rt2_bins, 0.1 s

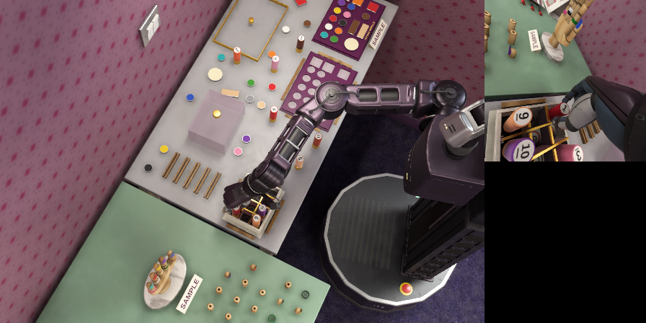R 572 188 77, 0 0 -100, 87 50 0, 18, tips 12 17 105, 13 60 106, 6 36 57, -8 34 51, -18 34 46. Base. Camera 474 688 1801, 6 -35 -94, -98 -21 2

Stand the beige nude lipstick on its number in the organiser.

0 128 128 128 128 128 128 197 128 128 128 128 128 128 128 128 129 128 128 128 129 128 128 128 128 128
